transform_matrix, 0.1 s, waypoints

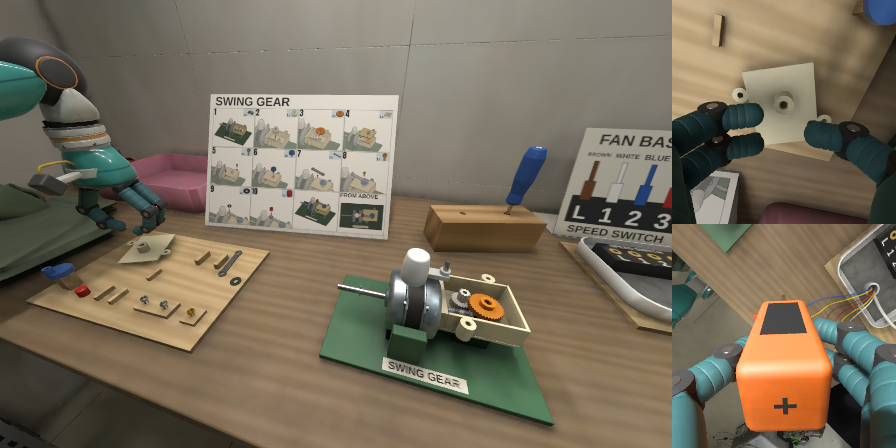R 335 -332 327, -1 0 -100, 67 -74 0, 36, tips 0 -26 145, 12 26 146, -12 26 146. L 496 401 62, 0 0 -100, -6 100 0, 26, tips 0 22 129, 12 -21 131, -12 -21 131. Base. Head 5 32. Camera 197 8 286, 84 8 -53, 9 -100 0
right matrix: 0.741 0.671 -0.006 0.335 0.671 -0.741 -0.004 -0.332 -0.007 -0.001 -1.000 0.327; gripper: 0.036; thumb: 0.000 -0.026 0.145; index: 0.012 0.026 0.146; middle: -0.012 0.026 0.146
left matrix: -0.998 -0.065 0.001 0.496 -0.065 0.998 0.003 0.401 -0.001 0.003 -1.000 0.062; gripper: 0.026; thumb: 0.000 0.022 0.129; index: 0.012 -0.021 0.131; middle: -0.012 -0.021 0.131
base: 0.000 0.000 0.000
head: 0.094 0.560

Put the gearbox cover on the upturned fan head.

right matrix: 0.741 0.671 -0.006 0.335 0.671 -0.741 -0.004 -0.332 -0.007 -0.001 -1.000 0.329; gripper: 0.021; thumb: 0.000 0.004 0.132; index: 0.012 0.002 0.138; middle: -0.012 0.001 0.137
left matrix: -0.974 -0.229 0.000 0.496 -0.229 0.974 0.003 0.403 -0.001 0.003 -1.000 0.048; gripper: 0.027
head: 0.081 0.543
